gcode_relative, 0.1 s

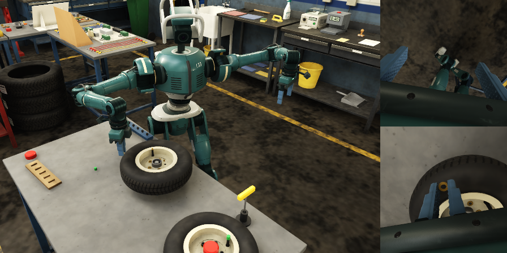R 442 -410 172, 1 -1 -100, -87 49 -1, 15. L 373 428 245, 0 0 -100, 52 -85 0, 110. Base. Camera 1487 -519 922, -79 31 -53, 36 93 1

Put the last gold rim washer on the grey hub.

T1 G91 G1 X7.8 Y26.4 Z7.5 A0.1 B0.0 C4.6 S13.5
